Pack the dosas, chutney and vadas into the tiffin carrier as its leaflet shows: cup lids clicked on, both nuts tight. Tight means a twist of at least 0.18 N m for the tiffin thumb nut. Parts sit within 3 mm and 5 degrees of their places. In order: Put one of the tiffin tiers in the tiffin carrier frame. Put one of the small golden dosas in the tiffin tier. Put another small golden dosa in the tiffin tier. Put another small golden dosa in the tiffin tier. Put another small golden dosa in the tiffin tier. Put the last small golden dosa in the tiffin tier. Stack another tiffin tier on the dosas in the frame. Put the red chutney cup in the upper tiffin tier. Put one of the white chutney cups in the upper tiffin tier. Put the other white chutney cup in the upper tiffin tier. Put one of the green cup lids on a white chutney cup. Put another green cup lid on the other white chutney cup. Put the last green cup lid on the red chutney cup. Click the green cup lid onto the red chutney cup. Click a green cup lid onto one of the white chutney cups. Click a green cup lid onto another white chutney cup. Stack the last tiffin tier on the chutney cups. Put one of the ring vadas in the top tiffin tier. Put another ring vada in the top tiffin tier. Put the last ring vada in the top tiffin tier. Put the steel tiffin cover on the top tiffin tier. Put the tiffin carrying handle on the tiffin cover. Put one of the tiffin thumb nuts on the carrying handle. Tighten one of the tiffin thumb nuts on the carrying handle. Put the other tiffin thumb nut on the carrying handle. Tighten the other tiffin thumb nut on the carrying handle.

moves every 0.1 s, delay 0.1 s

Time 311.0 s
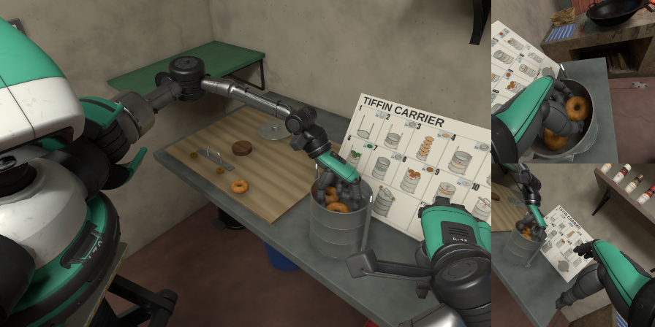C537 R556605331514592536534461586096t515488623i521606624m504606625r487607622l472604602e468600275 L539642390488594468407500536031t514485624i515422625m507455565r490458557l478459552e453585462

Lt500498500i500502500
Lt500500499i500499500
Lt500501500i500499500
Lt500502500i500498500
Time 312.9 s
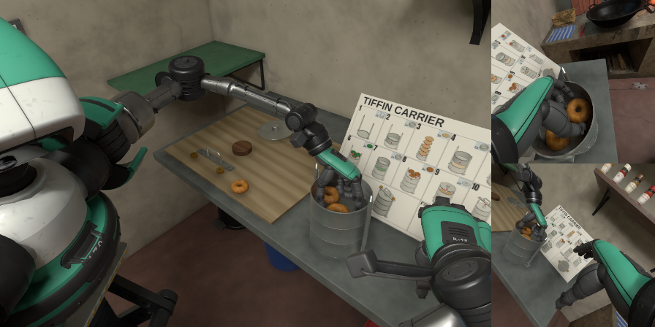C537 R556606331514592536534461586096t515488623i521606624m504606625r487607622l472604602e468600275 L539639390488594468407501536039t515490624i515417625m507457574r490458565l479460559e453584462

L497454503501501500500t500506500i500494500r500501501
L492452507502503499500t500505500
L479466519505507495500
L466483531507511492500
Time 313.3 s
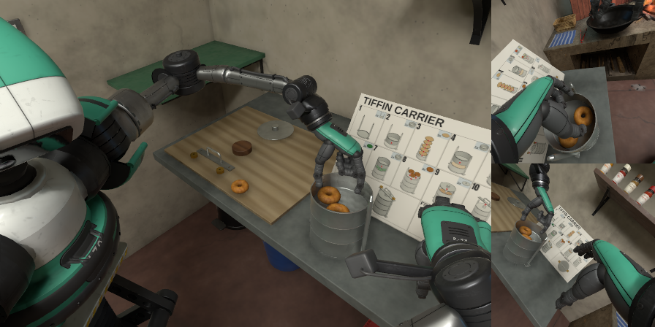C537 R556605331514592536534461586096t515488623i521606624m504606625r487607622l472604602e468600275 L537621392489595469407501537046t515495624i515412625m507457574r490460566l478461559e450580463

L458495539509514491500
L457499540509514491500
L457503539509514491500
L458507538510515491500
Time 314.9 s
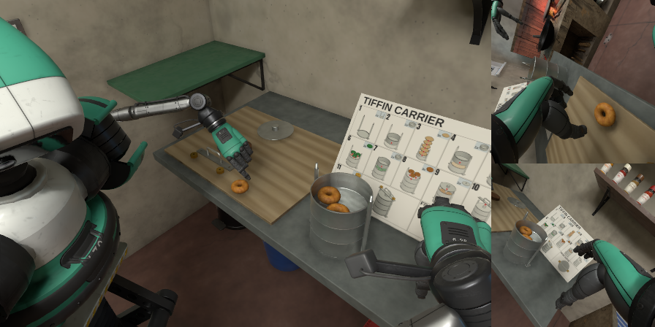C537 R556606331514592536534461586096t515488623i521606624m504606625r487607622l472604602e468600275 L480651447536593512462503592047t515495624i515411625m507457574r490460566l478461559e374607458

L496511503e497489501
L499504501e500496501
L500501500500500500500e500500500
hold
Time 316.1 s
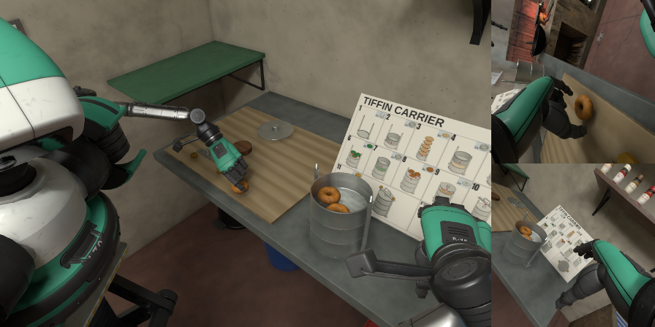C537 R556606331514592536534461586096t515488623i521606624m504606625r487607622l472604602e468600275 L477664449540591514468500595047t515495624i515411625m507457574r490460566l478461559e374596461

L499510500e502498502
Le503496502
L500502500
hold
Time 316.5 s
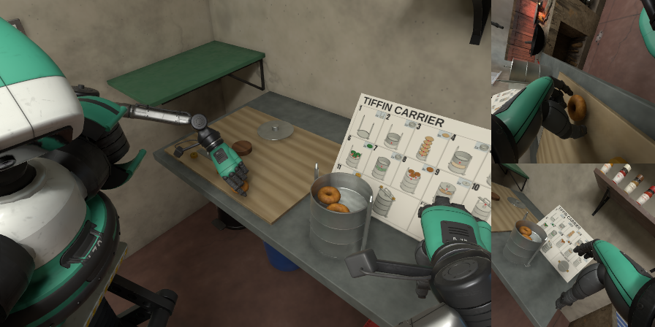C537 R556605331514592536534461586096t515488623i521606624m504606625r487607622l472604602e468600275 L477668449540590514468500595047t515495624i515411625m507457574r490460566l478461559e375596461

Lt500496500i500502500
Lt500494500i500505500
Lt500494500
Lt500495500i500505500
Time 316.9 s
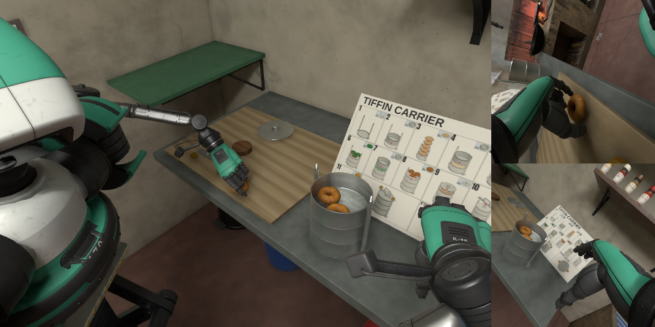C537 R556605331514592536534461586096t515488623i521606624m504606625r487607622l472604602e468600275 L478668449540590514468500595043t515492624i515413625m507457574r490460566l478461559e375596462

Lt500496500i500505500
Lt500496500i500505500
Lt500497500i500505500
Lt500497500i500505500
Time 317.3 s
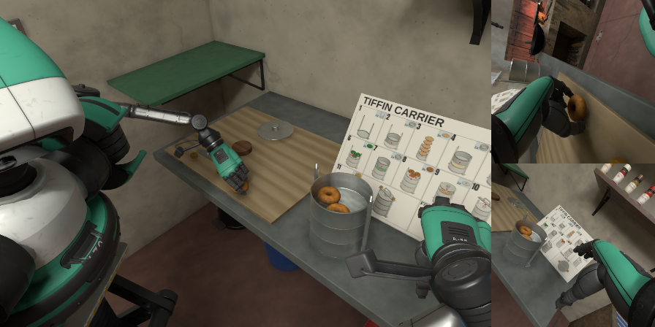C537 R556605331514592536534461586096t515488623i521606624m504606625r487607622l472604602e468600275 L478668449540590514468500595034t515487624i515419625m507457574r490460566l478461559e375596462

Lt500501500i500501500
Lt501496500i501504500m500500499r500500499
L500498500t501493499i501507499m500500497r500500497l501500497
L500491500
L500481499t500492499i500508499m500500497r500500497
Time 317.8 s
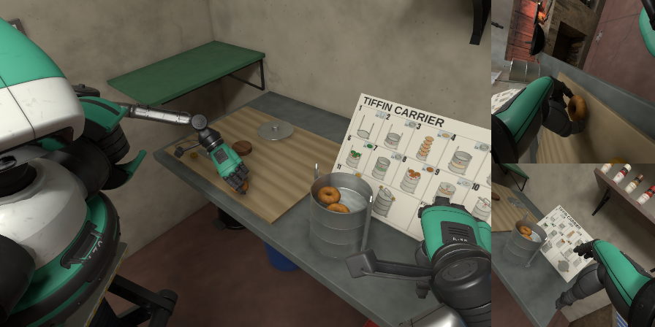C537 R556605331514592536534461586096t515488623i521606624m504606625r487607622l472604602e468600275 L478668449540590514468500595032t515486624i515422626m507457573r490460565l479461559e375596462

L503467497m500500497r500500497l501499497
L507457494500501500500m500500497r500500497
L517455488500503500500m500500497r500500497
L527458481500504500500m500500497r500499498l500499498
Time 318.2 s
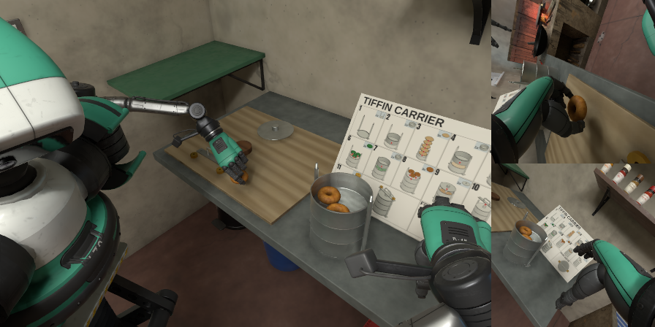C537 R556605331514592536534461586096t515488623i521606624m504606625r487607622l472604602e468600275 L479656448541590514468500595031t515485624i515423625m507456569r490460561l479460555e374593461

L534462477500504500500
L536464475500505500500m500499498r499499498
L536464475500505500500e542499517
L536464474500505500500e544500515
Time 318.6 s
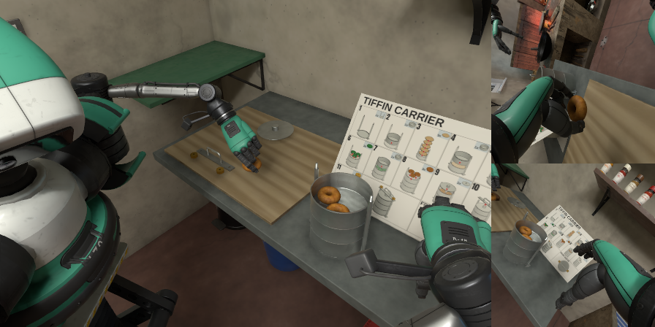C537 R556606331514592536534461586096t515488623i521606624m504606625r487607622l472604602e468600275 L491640440541591511474499597031t515485624i515423625m507456566r490459559l479459553e386590468

L536464475500505499500m500500499r500498499l500500499e548498511
L536466475500505500500
L538469473500504500500
L541472471500503499500
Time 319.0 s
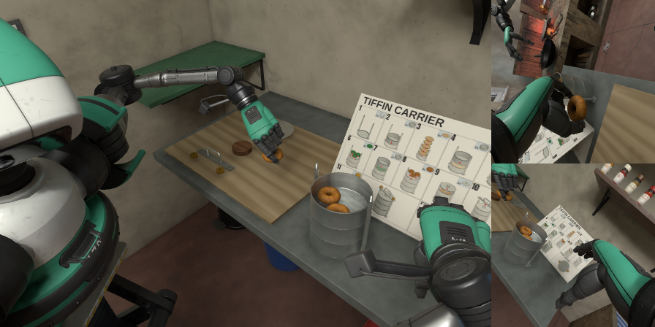C537 R556606331514592536534461586096t515488623i521606624m504606625r487607622l472604602e468600275 L506626429541591508481499598032t515485624i515423625m507456565r490458557l478459552e406589473

L542483469500502499500
L544491468
L546496468
L546499468
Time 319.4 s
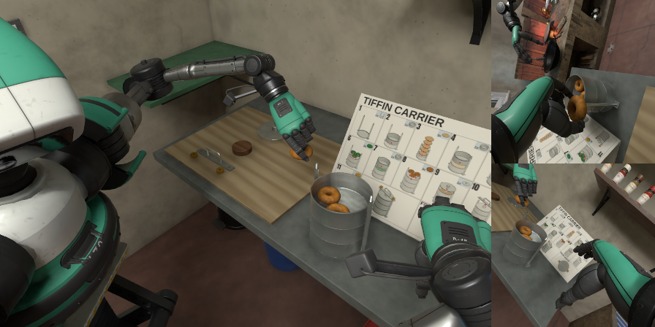C537 R556605331514592536534461586096t515488623i521606624m504606625r487607622l472604602e468600275 L524617417541591507484500599032t515485624i515423625m507456564r490457557l478459552e428587472

L546501467e551493480
L544503468500500499500e545494478
L537512475
L526525482
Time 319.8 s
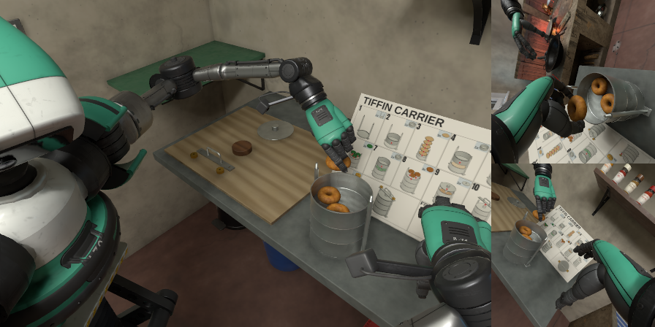C537 R556605331514592536534461586096t515488623i521606624m504606625r487607622l472604602e468600275 L543617404541591507485500599032t515485624i515423625m507456564r490457557l478459552e450584464

L514527492
L505522498
L500512502
hold
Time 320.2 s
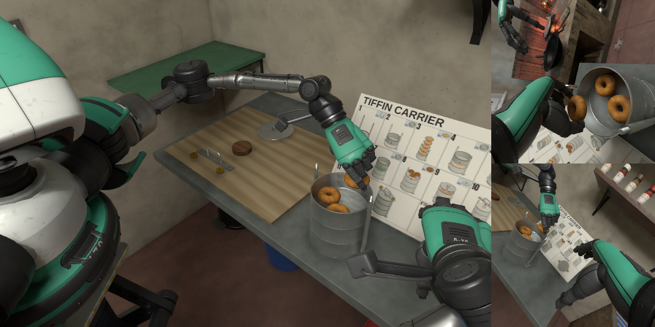C537 R556606331514592536534461586096t515488623i521606624m504606625r487607622l472604602e468600275 L550627399541591507485500599032t515485624i515423625m507456564r490457557l478459552e456586460

hold
L499500500
L499501500
L500506500
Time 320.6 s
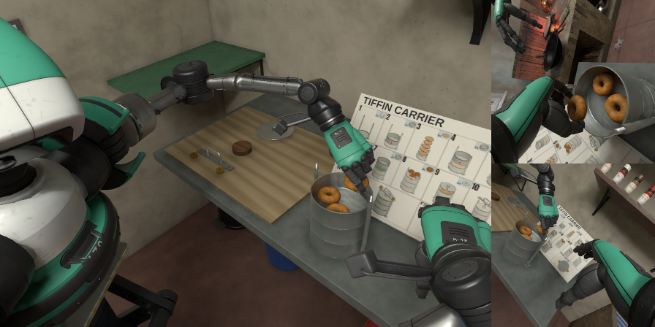C537 R556605331514592536534461586096t515488623i521606624m504606625r487607622l472604602e468600275 L550628399542591507485500599032t515485624i515423625m507456564r490457557l478459552e456587460

L501513499
L500522499
L500527500
L500525500
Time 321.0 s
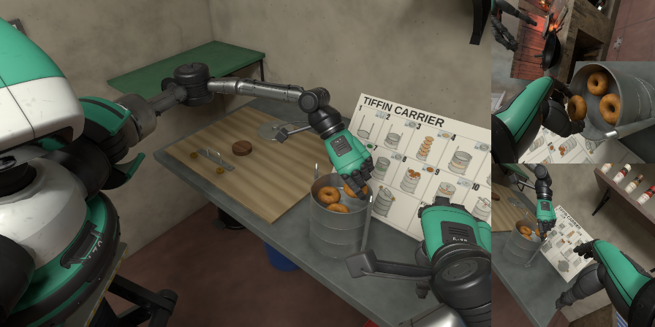C537 R556605331514592536534461586096t515488623i521606624m504606625r487607622l472604602e468600275 L550634399542591507485500599032t515485624i515423625m507456564r490457557l478459552e456588460

L500518500
L499509500
hold
hold
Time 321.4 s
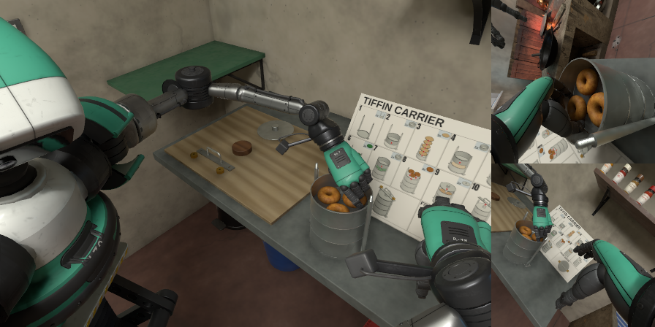C537 R556606331514592536534461586096t515488623i521606624m504606625r487607622l472604602e468600275 L550641399542591507484500599032t515485624i515423625m507456564r490457557l478459552e456590460

L500500500
L500502499
L500503499
L500504500
hold
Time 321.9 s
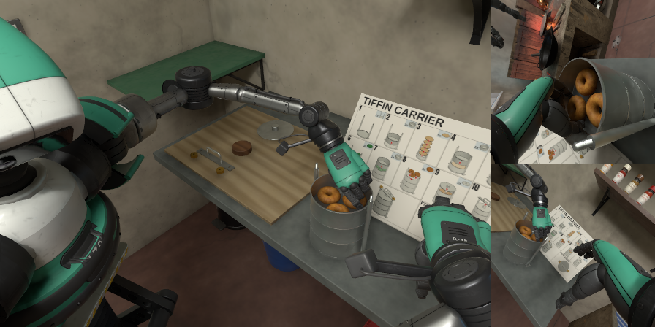C537 R556605331514592536534461586096t515488623i521606624m504606625r487607622l472604602e468600275 L550642398542591507484500599032t515485624i515423625m507456564r490457557l478459552e456591460

Lt500494500i501505500
Lt500498500i500502500
Lt500501500i500499500
Lt500501500i500499500
Lt500502500i500498500
Lt500503500i500498500
Lt500504500i500496500
Lt500502500m500501504r500500502l500501502
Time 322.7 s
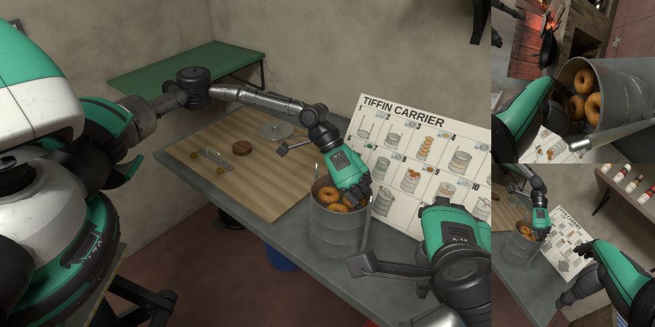C537 R556606331514592536534461586096t515488623i521606624m504606625r487607622l472604602e468600275 L550642399542591507484500599036t514489624i515419625m507456564r490457557l478459552e456591460

Lm500500506r500503504l501502503
Lm500500506r500503504l500501505
Lm500500505r500500502
Lm500500504r500500502l500501503
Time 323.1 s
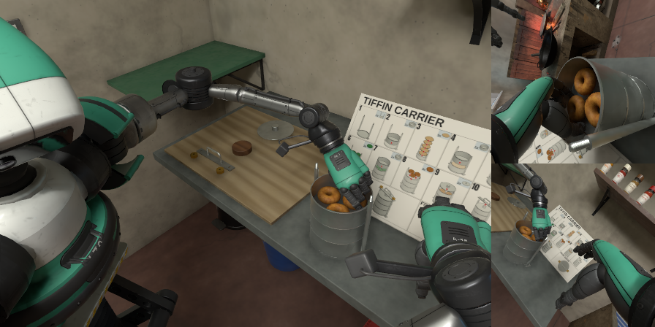C537 R556605331514592536534461586096t515488623i521606624m504606625r487607622l472604602e468600275 L550642399542591507484500599039t515490624i515417625m507456571r490460561l478461556e456591460

Lr500501503l501500502
hold
Lr500500502l500500501
L500498500r500500502l500500501
L500493500
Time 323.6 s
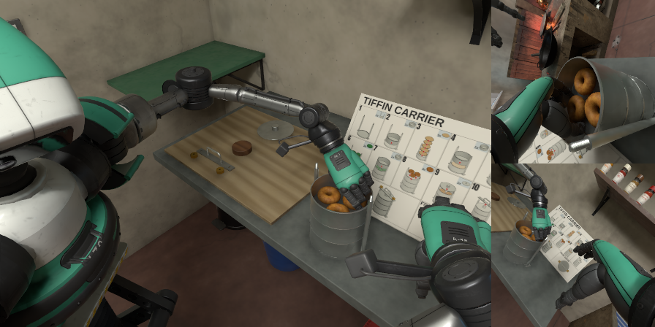C537 R556605331514592536534461586096t515488623i521606624m504606625r487607622l472604602e468600275 L550642399542591507484500599039t515490624i515417625m507456574r490460564l479461559e456591460

L500486500r500499501
L499477500
L499469500e500490500
L499464499e500488500
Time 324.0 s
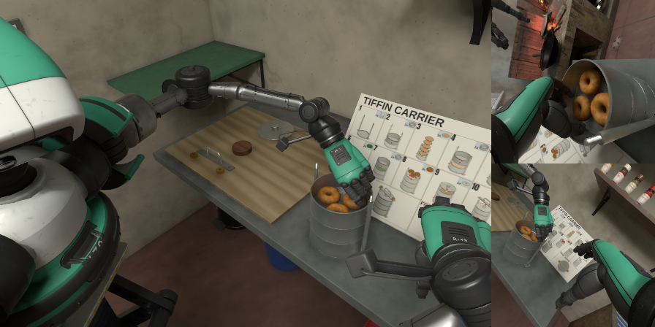C537 R556606331514592536534461586096t515488623i521606624m504606625r487607622l472604602e468600275 L550637399542590507485500599039t515490624i515417625m507456574r490460566l479461559e456590460

L500462499
L500464499
L501464500
L500472500
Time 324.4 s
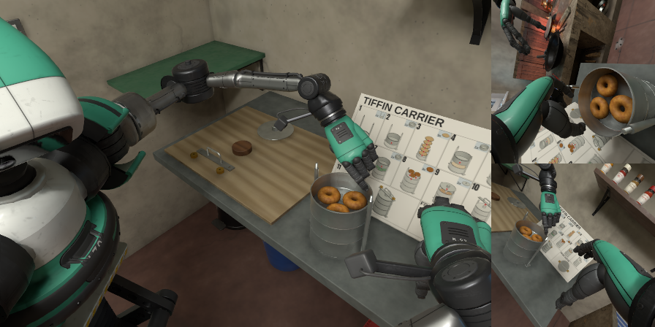C537 R556606331514592536534461586096t515488623i521606624m504606625r487607622l472604602e468600275 L550623398542590507485500599039t515490624i515417625m507456574r490460566l479461559e457586460

L499482500
L500490500
hold
L500500500
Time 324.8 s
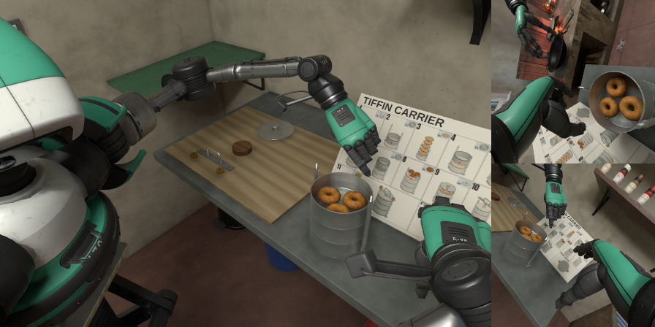C537 R556605331514592536534461586096t515488623i521606624m504606625r487607622l472604602e468600275 L550614398542590507485500599039t515490624i515417625m507456574r490460566l479461559e457584459

hold
hold
Lt500503501i501496501m499501505
Lt500509501i504489501m498495523
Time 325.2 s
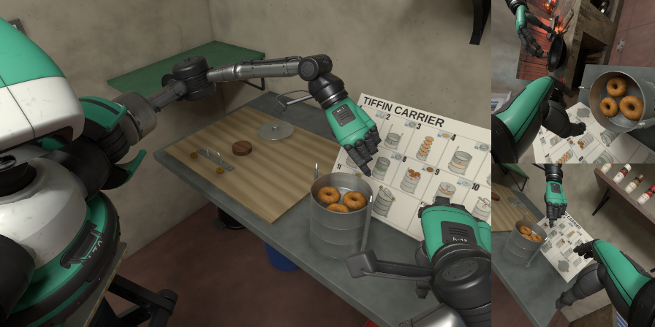C537 R556605331514592536534461586096t515488623i521606624m504606625r487607622l472604602e468600275 L550614398542591507485500599039t515490624i515417625m507456574r490460566l479461559e457584459

Lt501516500i505486500m498472544
Lt501518498i504484498m501448543
Li502493499m504449526
Li504494499m500467506
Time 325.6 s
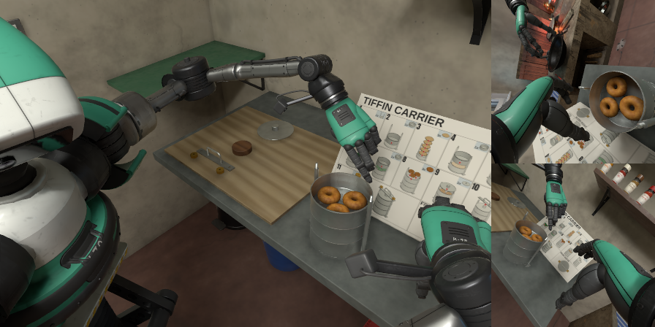C537 R556605331514592536534461586096t515488623i521606624m504606625r487607622l472604602e468600275 L550614399542591507485500599085t515508624i520398625m506419624r490460566l479461559e457584459

Li503497500m500483500
hold
hold
hold
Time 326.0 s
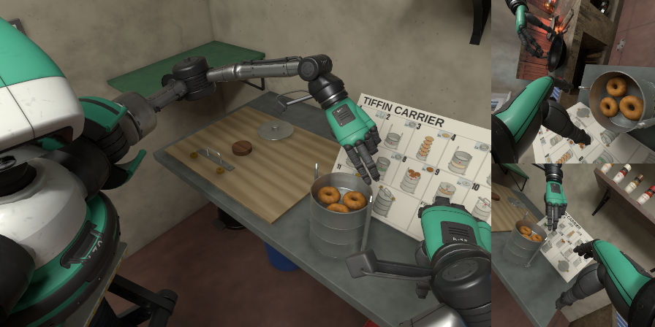C537 R556605331514592536534461586096t515488623i521606624m504606625r487607622l472604602e468600275 L550614399542591507485500599096t515512623i523396625m506394625r490460566l479461559e457584459

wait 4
L497499508499498500500t500490502i500506501m500505500
L494499518498494501500t500484502i500511501m500511500
L490499532497490501500t499485501i500510500m500512500
L488500543496486502500t499490500m500512500
L485500551495484502500t500491499i501507499m500512500
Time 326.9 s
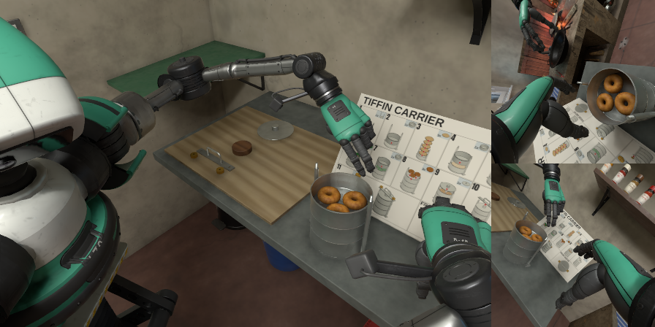C537 R556606331514592536534461586096t515488623i521606624m504606625r487607622l472604602e468600275 L548614405541591508477502597077t515498625i523407626m506404625r490459566l479461559e452584462

L484500553495483502500t500488500i501510500m500512500
L484501553495482503500t500490500i500511500m500512500
L485504553495482503500t500496500i500510500m500505500
L485509553495482503500t500498500i500505500m500505500
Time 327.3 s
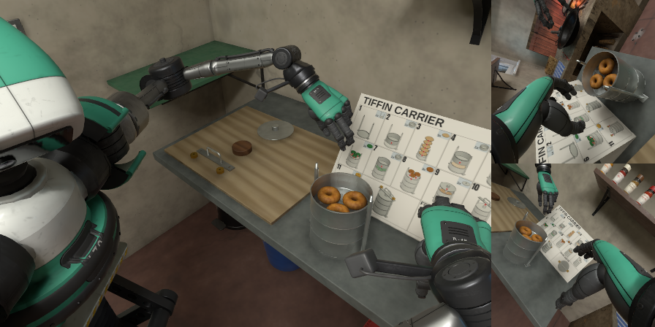C537 R556605331514592536534461586096t515488623i521606624m504606625r487607622l472604602e468600275 L541614427536593510455508589052t515485625i524417626m506419626r490459566l479461559e438586469

L485513552495482502500i500501500
L485517551495482502500t501488498i499505499m500508498r500500498l500500499
L485519551495482502500t500498500i500502500m500502500r500501500l501500500e473504505
L485521550496482503500t500502500i500501500m500498500r500500501l500500501e476504503
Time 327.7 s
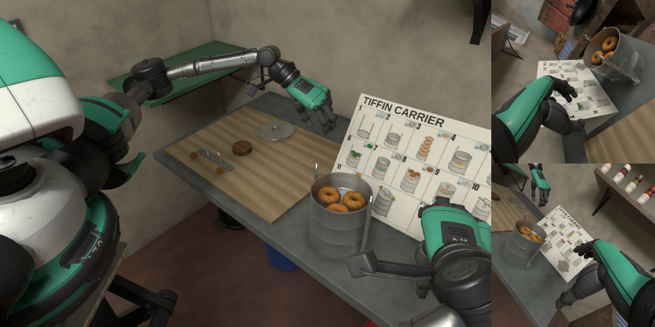C537 R556605331514592536534461586096t515488623i521606624m504606625r487607622l472604602e468600275 L535619448530595511433512573042t515481624i524423625m506425625r490459565l479461559e424587472

L486521550496482503500l500500501e479505502
L485521550495483502500i500499500m500498500
L485521550495483502500
L485521550495482502500
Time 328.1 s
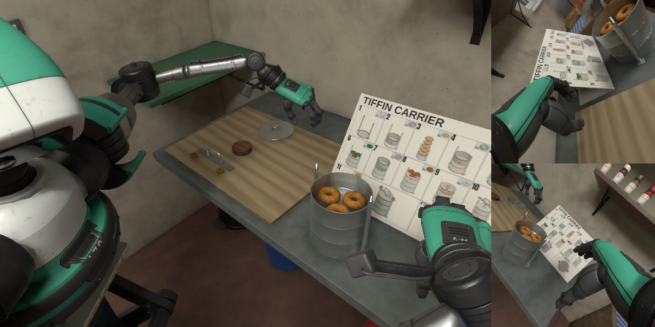C537 R556605331514592536534461586096t515488623i521606624m504606625r487607622l472604602e468600275 L529628469524596511417514553044t515483624i524424625m506423625r490460566l478461560e415588473

L486521550495482503500
L485521550496482503500
L486521550496483502500
L485521550496482502500
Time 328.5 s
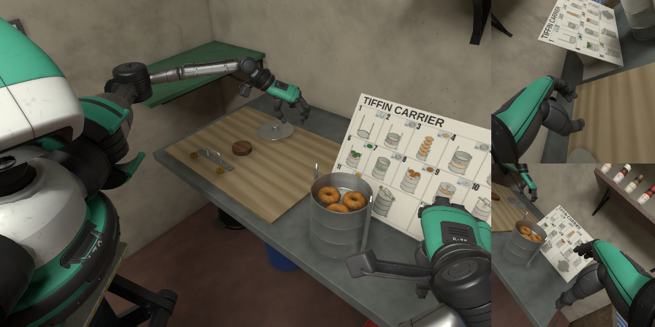C537 R556605331514592536534461586096t515488623i521606624m504606625r487607622l472604602e468600275 L522637489518598509406514530045t515483624i524424625m506423625r490460566l478461560e411588473

L485521551496482502500
L485521550495482502500
L486520550495483502500
L487519547496484502500
